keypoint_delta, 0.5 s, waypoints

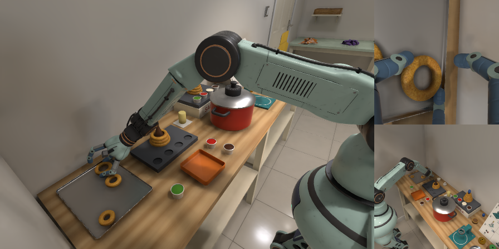R -355 512 519, -76 63 -15, -46 -37 81, 63, tips 0 -42 146, 30 17 145, -33 24 146. Base. Camera 545, -3 55 83, 100 5 0

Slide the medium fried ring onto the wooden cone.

R533454515484493526510504509t500505499i500500500m503490499 B500500500
